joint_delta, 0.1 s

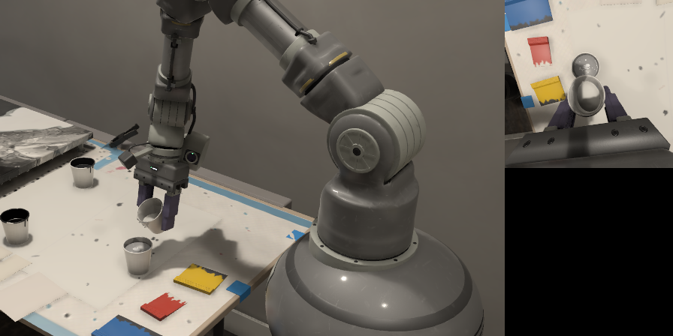R joints 1 52 -12 110 48 30 37, 475 -38 90, 0 22 -98, 100 0 0, 49. Torso joints 171. Camera -339 924 884, 47 -75 -48, -84 -55 4

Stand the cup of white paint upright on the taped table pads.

R600502523499513555407498 T499
